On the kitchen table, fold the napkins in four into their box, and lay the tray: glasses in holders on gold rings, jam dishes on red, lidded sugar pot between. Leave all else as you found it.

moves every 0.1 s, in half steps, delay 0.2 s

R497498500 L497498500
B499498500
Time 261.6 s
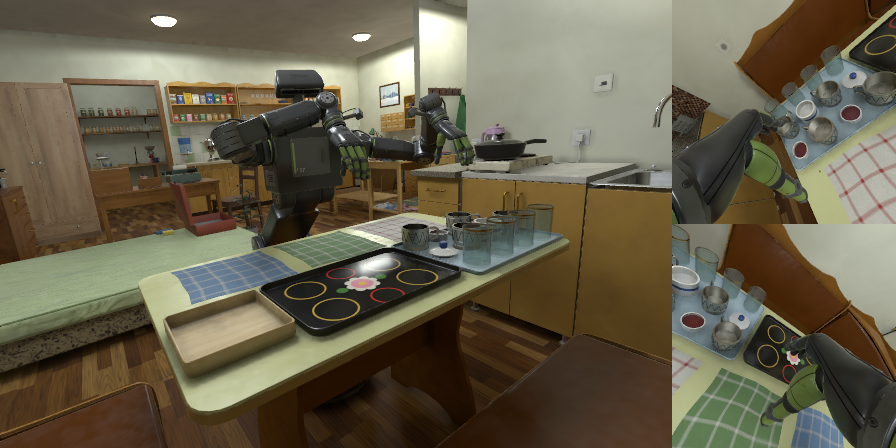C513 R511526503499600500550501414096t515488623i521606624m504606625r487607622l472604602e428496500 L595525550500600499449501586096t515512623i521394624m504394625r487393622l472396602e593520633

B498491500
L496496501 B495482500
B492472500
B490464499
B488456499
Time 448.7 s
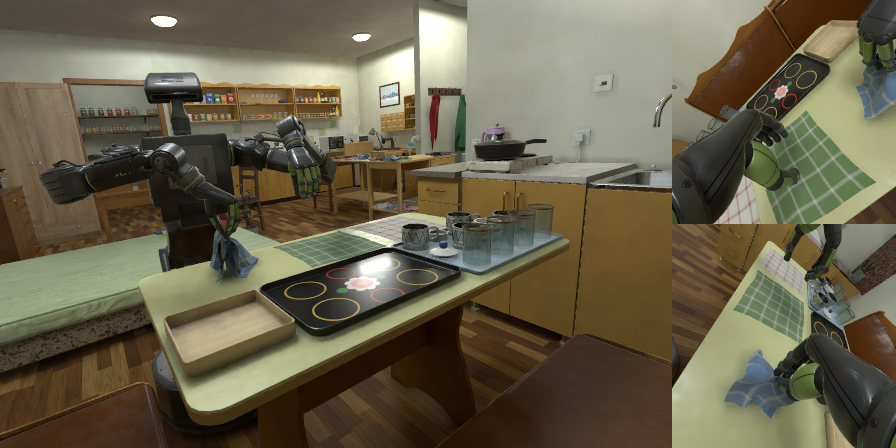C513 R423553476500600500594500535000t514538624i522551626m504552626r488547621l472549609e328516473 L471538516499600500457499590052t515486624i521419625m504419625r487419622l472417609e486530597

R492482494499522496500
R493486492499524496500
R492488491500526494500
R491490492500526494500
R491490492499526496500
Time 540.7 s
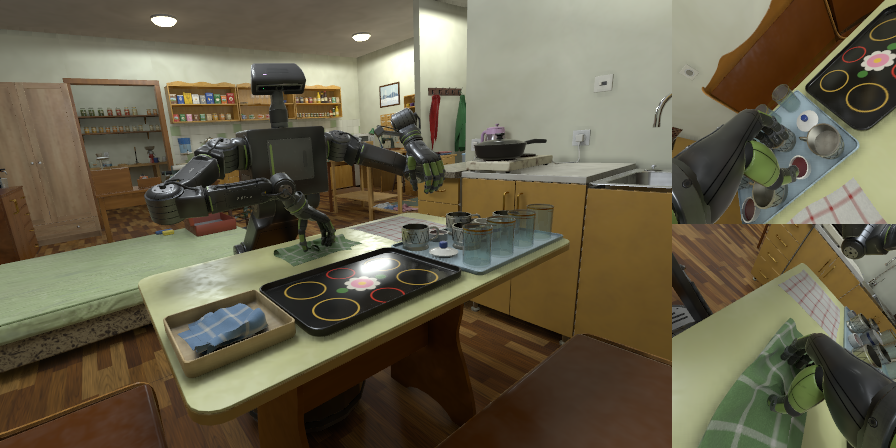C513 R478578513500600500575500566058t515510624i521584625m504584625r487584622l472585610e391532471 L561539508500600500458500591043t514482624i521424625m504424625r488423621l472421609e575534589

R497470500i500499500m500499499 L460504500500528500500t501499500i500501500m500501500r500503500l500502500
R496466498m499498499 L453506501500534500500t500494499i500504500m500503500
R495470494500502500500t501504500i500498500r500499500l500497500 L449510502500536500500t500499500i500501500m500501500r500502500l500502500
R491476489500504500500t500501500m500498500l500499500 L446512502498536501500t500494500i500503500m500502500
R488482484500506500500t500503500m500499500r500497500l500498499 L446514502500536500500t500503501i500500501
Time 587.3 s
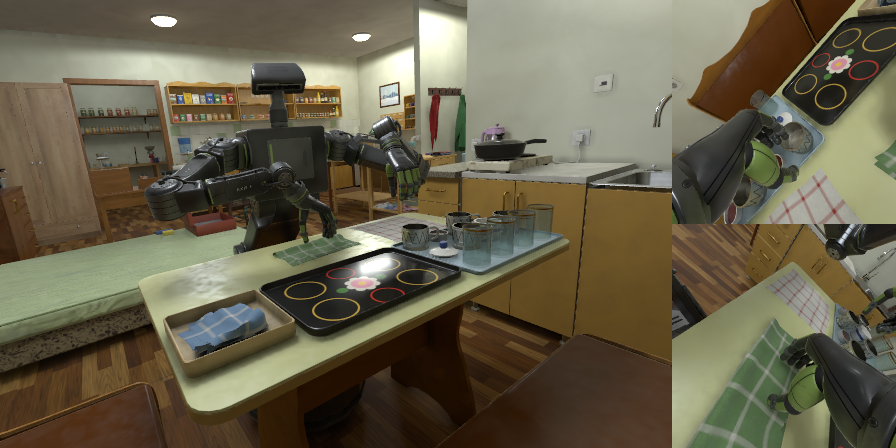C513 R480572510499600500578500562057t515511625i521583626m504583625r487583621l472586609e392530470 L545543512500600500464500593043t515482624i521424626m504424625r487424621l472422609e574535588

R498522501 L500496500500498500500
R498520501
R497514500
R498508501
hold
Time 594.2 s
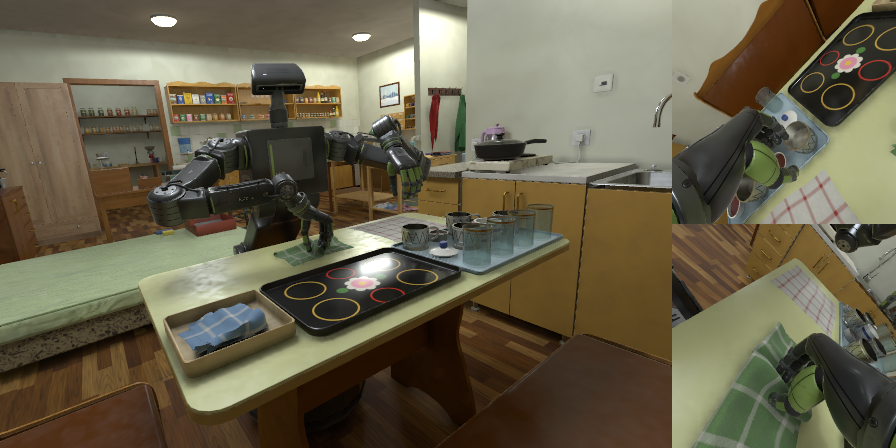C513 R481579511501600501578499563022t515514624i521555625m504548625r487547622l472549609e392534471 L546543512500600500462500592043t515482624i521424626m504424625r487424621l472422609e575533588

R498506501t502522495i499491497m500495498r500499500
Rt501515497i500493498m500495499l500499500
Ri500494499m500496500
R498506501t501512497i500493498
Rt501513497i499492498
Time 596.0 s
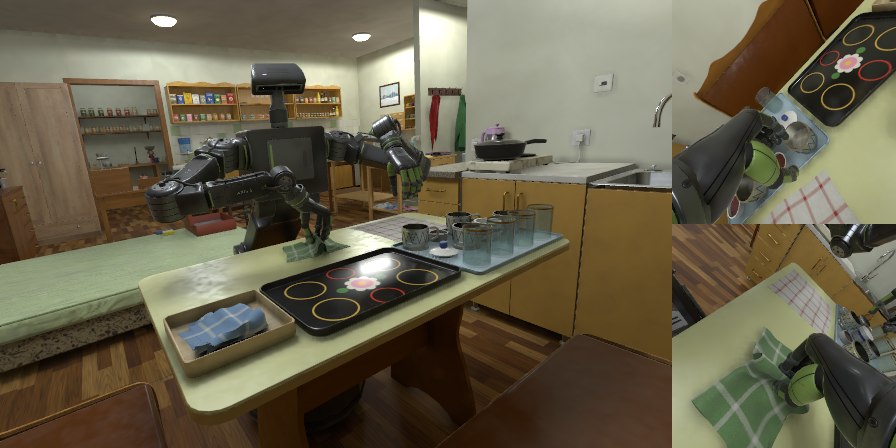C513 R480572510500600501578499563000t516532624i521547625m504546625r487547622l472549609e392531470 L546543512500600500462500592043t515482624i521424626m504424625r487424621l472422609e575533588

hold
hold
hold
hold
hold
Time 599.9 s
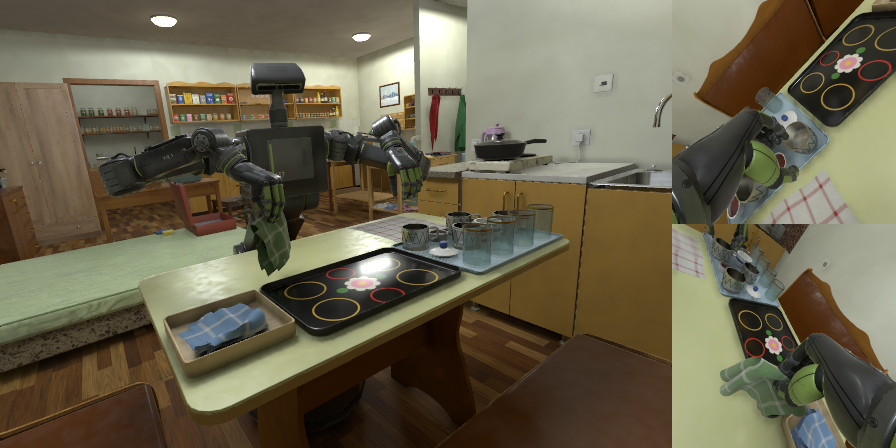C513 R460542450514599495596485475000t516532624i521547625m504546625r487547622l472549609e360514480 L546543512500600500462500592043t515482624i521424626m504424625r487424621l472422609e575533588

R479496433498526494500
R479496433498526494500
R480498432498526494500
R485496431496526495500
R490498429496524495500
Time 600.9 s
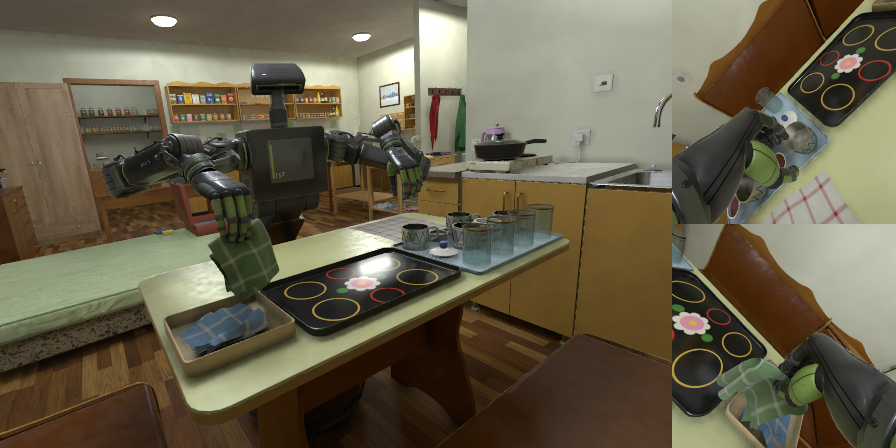C513 R453542413519597484574475438000t515532624i521547625m504546625r487547622l472549609e365515477 L546543512500600500462500592043t515482624i521424626m504424625r487424621l472422609e575533588

R506498428492520494500
R506498428492520494500e541498480
R507500430493518495500
R509498431493516495500
R512498438493512495500
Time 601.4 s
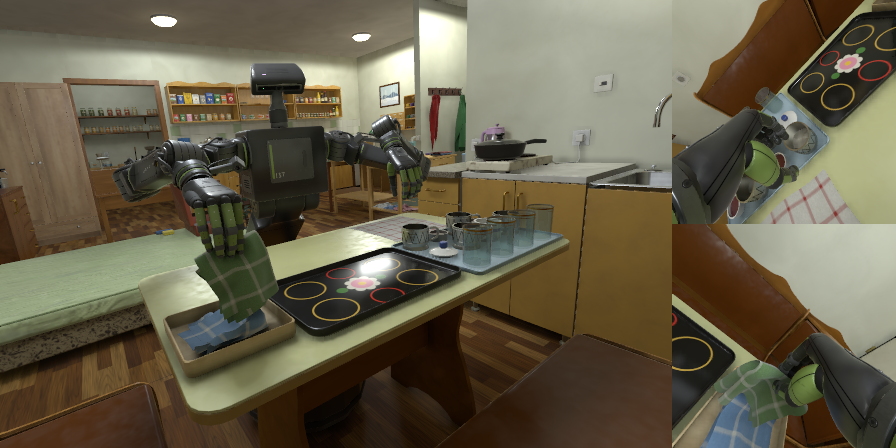C513 R455542392521595475561467428000t516532624i521547625m504546625r487547622l472549609e375517472 L546543512500600500462500592043t515482624i521424626m504424625r487424621l472422609e575533588

R516498446493508495500
R522500452493504495500
R524502458495502497500
R524504460496500498500
R521504463494500500500
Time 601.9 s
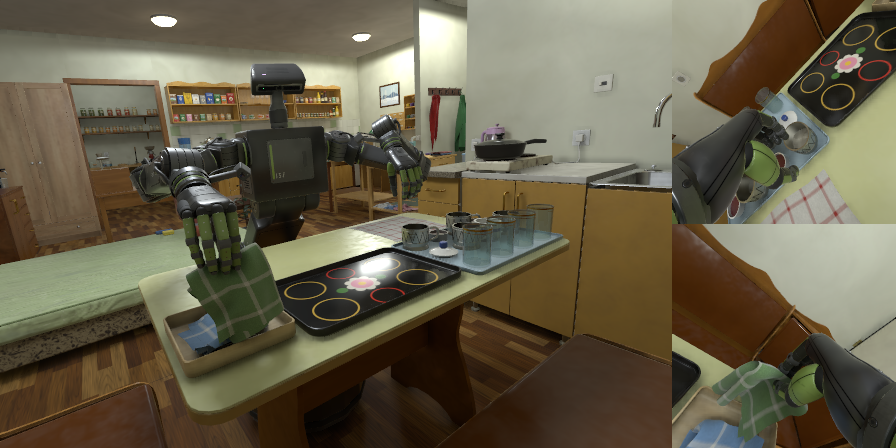C513 R460543374522592468552461424000t515532624i521547625m504547625r487547622l472549609e392517467 L546543512500600500462500592043t515482624i521424626m504424625r487424621l472422609e575533588

R517508471
R513516478496502498500
R508522488
R502524496
R502524499
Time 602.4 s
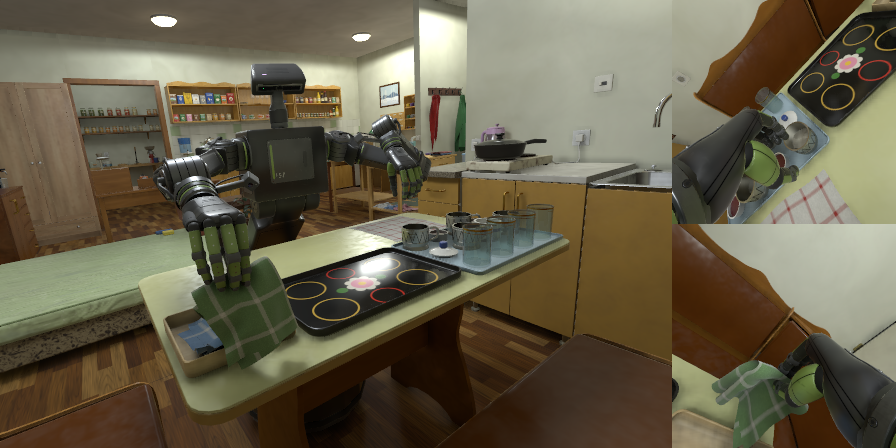C513 R465546365523591465551458425000t515532624i521547625m504547625r487547622l472549609e405518466 L546543512500600500462500592043t515482624i521424626m504424625r487424621l472422609e575533588

R500520500
R501516502
R501508502
R500502503
hold
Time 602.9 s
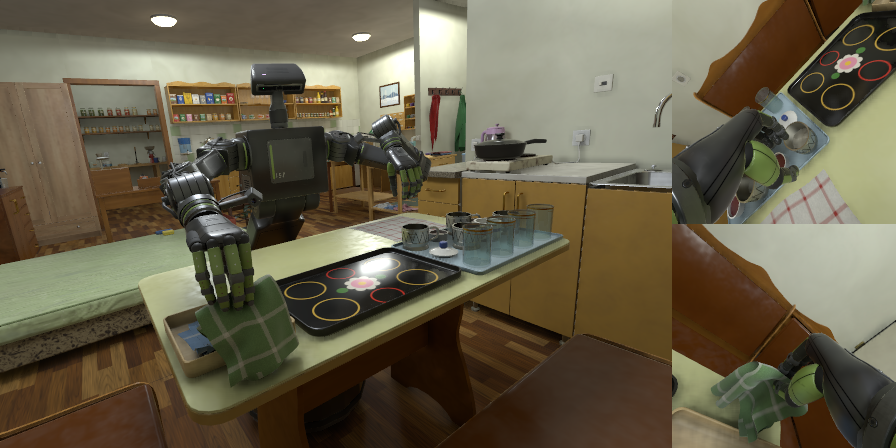C513 R465552364523591465551458425000t515532624i521547625m504547625r487547622l472549609e407520466 L546543512500600500462500592043t515482624i521424626m504424625r487424621l472422609e575533588

hold
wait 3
R500496503
R500494503
hold
hold
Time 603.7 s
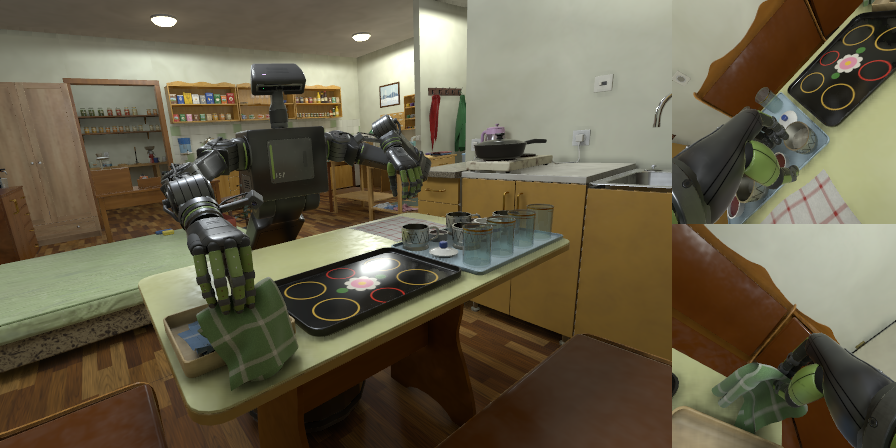C513 R465553364523591465551458425000t516532624i521547625m504547625r487547622l472549609e407520466 L546543512500600500462500592043t515482624i521424626m504424625r487424621l472422609e575533588

hold
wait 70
R498496507
R495496512
R489498518502498499500
R486498523
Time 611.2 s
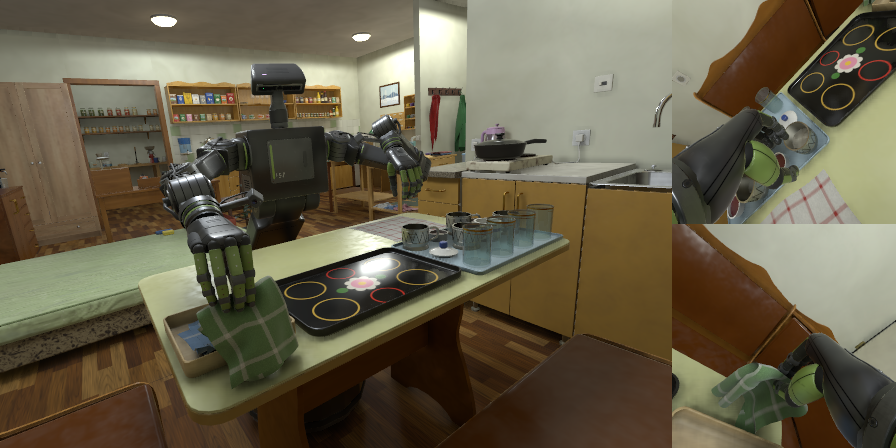C513 R465552365523591464551458425000t515532624i521547625m504547625r487547622l472549609e406520466 L546543512500600500462500592043t515482624i521424626m504424625r487424621l472422609e575533588

R483500529
R479504534e444506509
R478506535e445506511
R479510534e453504510
R479516534
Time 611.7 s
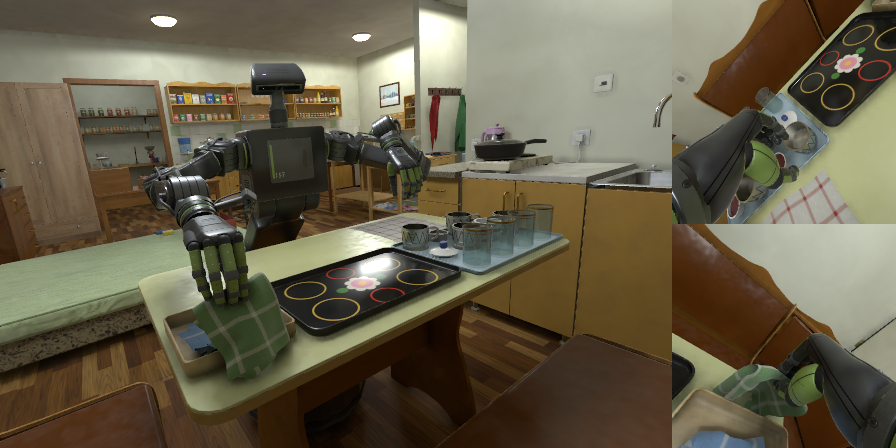C513 R460553372524591465552458425000t516532624i521547625m504547625r487547622l472549609e391523468 L546543512500600500462500592043t515482624i521424626m504424625r487424621l472422609e575533588

R479518534
R479516534
R478516533
R478518535
R479518534
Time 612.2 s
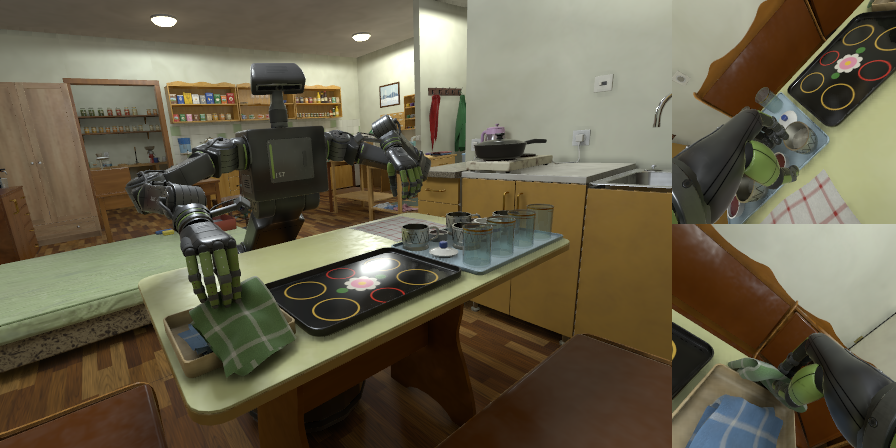C513 R454559381524591466552458425000t515532624i521547625m504547625r487547622l472549609e379525472 L546543512500600500462500592043t515482624i521424626m504424625r487424621l472422609e575533588

R479518534500500500500
R478518533
R478518533
R480520531
R482518531
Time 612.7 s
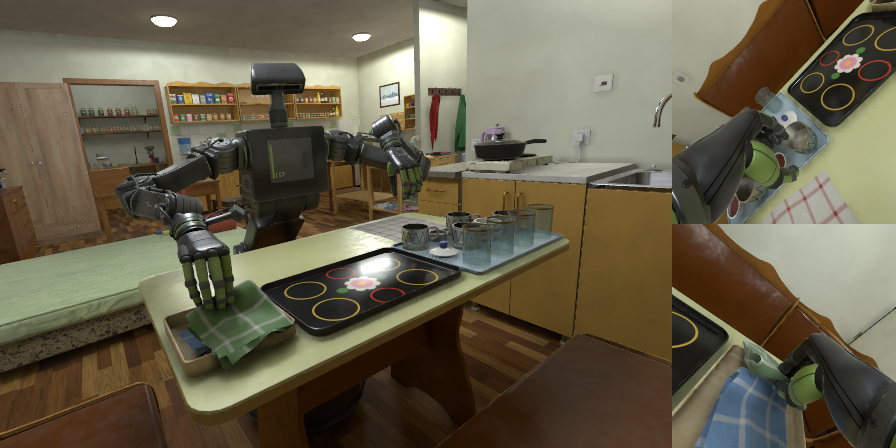C513 R449564390524591466551458425000t515532624i521547625m504547625r487547622l472549609e369527477 L546543512500600500462500592043t515482624i521424626m504424625r487424621l472422609e575533588

R481516530
R481514527
R483514526
R486510523
R489506521
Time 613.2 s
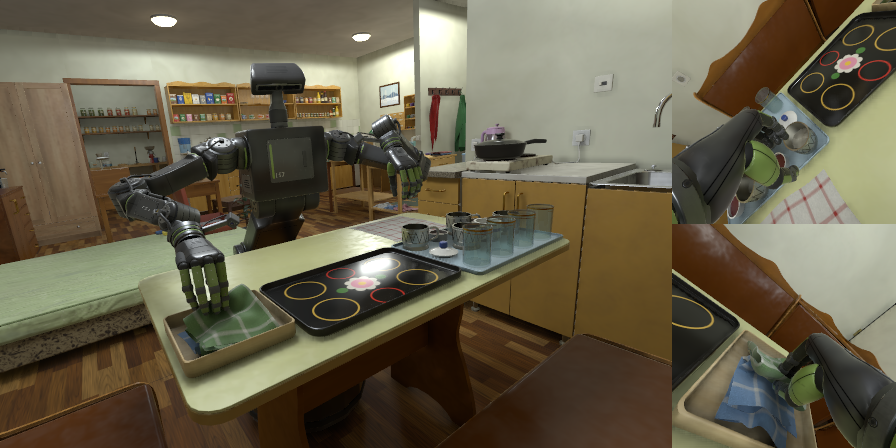C513 R444569397524591466552458425000t515532624i521547625m504547625r487547622l472549609e362528481 L546543512500600500462500592043t515482624i521424626m504424625r487424621l472422609e575533588

R491504514
R495502510
hold
hold
hold
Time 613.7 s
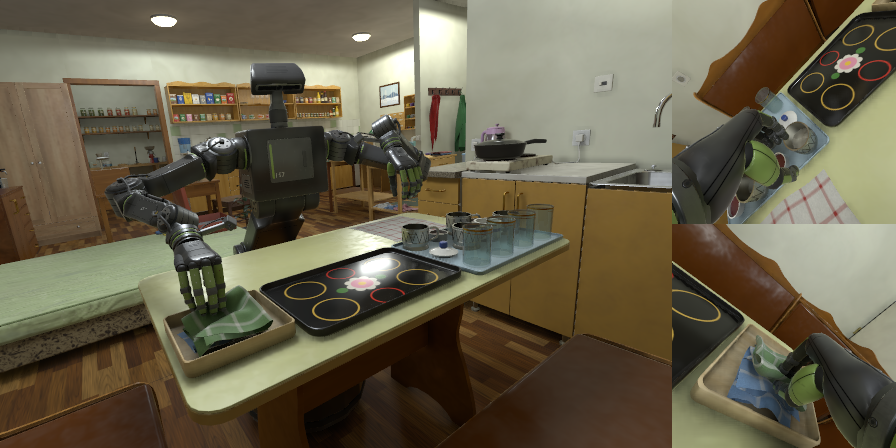C513 R442571400524591466552458425000t516532624i521547625m504547625r487547622l472549609e360528483 L546543512500600500462500592043t515482624i521424626m504424625r487424621l472422609e575533588

hold
R501496502t501513496i500493497m500498498r500502500l500502500
R501494502t500504499i500505501m499508500r499511501l498509501
Rt500495500i500518501m499517500r498523502l499520501
R498496501t499490501i500522502m500522502r499520500l500521500
Ri500518500m500516500r501513499l502513499
Rl502506499
Ri500502499
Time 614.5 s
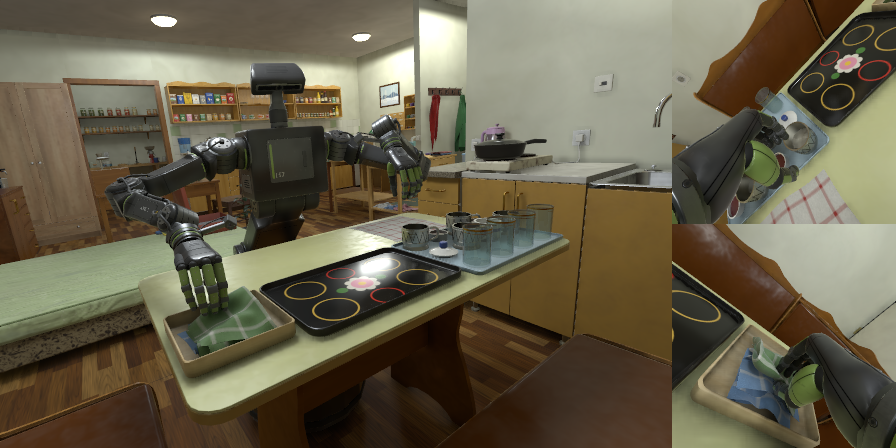C513 R442570400524591466552458425018t515529624i521562626m504563626r486566623l471566610e360528483 L546543512500600500462500592043t515482624i521424626m504424625r487424621l472422609e575533588

hold
Rl500501500
hold
R500496503
R500496506
R498494507
R497490508503500503500
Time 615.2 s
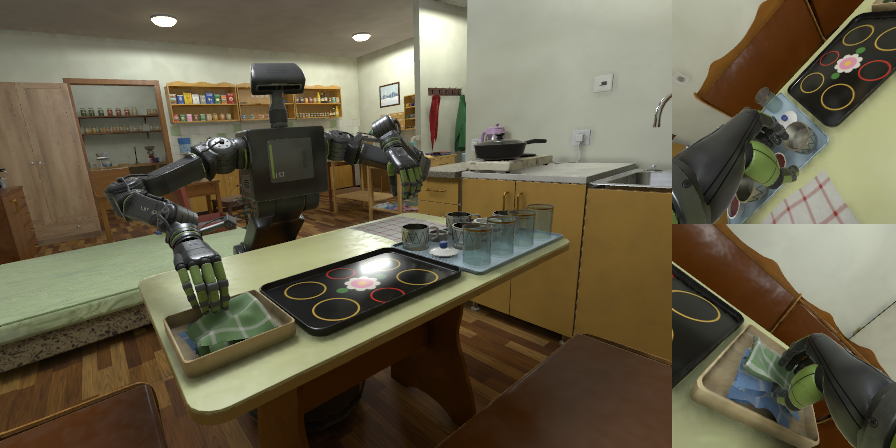C513 R441570400524591466552458425032t515523624i521570625m504570625r487571622l473573609e360528483 L546543512500600500462500592043t515482624i521424626m504424625r487424621l472422609e575533588

R495486510504502505500
R493484514504502505500
R493482517505500503500
R490480519507500505500
R489478521508500506500i500501500m500501500r500501500l500501500
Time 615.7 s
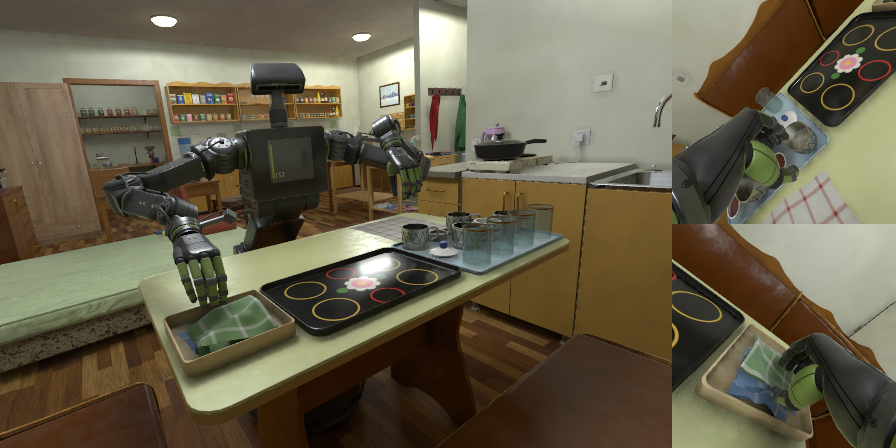C513 R440568403521592468552462424032t515523624i521570625m504570625r487571622l473573609e358526484 L546543512500600500462500592043t515482624i521424626m504424625r487424621l472422609e575533588

R490472525509498508500
R490468531511498506500t500498500i500502500m500502500r500502500l500502500
R489462536512498508500
R489456539514498509500t500497500i500503500m500502500r500503500l500503500
R492454542514496509500i500502500l500502500
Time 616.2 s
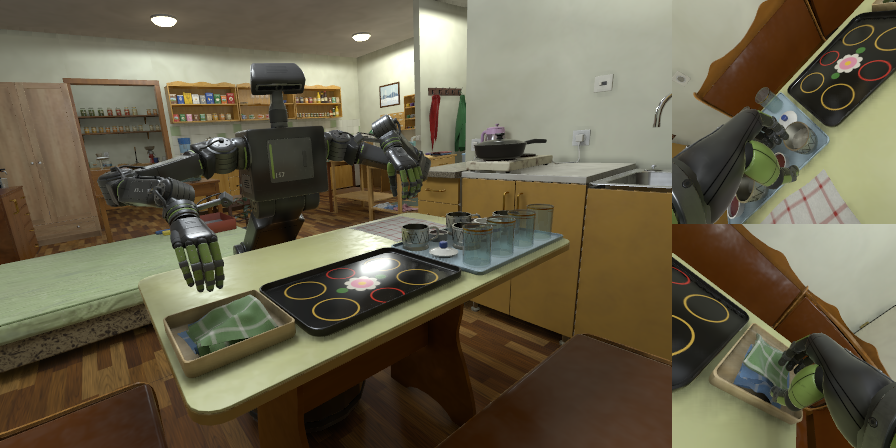C513 R437562409516596477555472421034t515522624i521572625m504572625r487572622l473574609e355521485 L546543512500600500462500592043t515482624i521424626m504424625r487424621l472422609e575533588

R496456546515496511500t500498500i500502500m500502500r500502500l500502500
R502460554515496511500
R513466560512494508500t500498500i500502500m500502500r500501500l500502500
R521472564511494509500i500501500l500501500
R527476567511494509500i500501500r500502500l500501500
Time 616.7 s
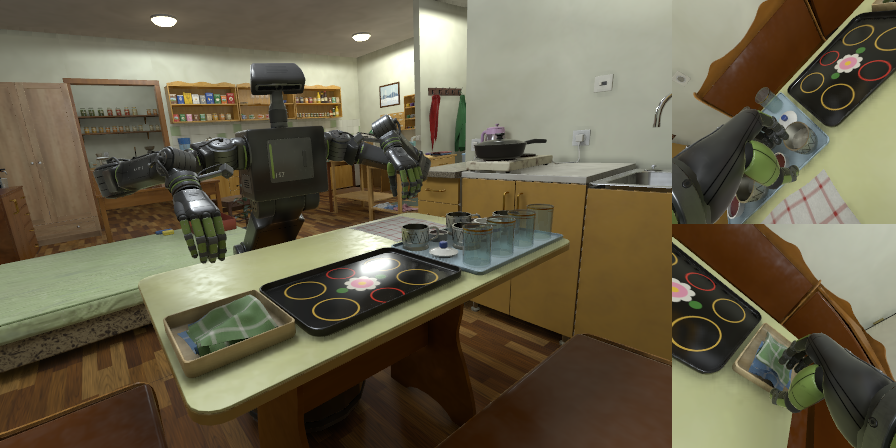C513 R436551422507599489559487421040t514519624i521574625m504574625r487575622l473577609e353516486 L546543512500600500462500592043t515482624i521424626m504424625r487424621l472422609e575533588

R528478566509494508500e508490491
R525480558510494505500
R518484545507496505500
R511490530505498503500
R506494516
